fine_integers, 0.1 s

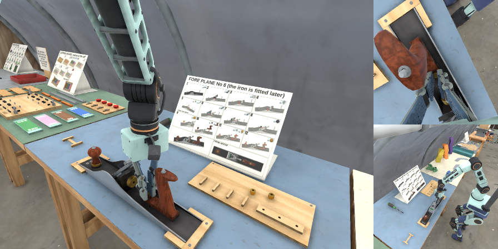R 422 268 41, 0 1 -100, -96 26 0, 10. Base. Camera 136 -51 423, 75 53 -41, 59 -81 4
42204,26800,4105,-19032,24917,75,1045,0,0,0

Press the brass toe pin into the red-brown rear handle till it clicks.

42203,26800,4205,-19043,24930,63,0,7,10,0
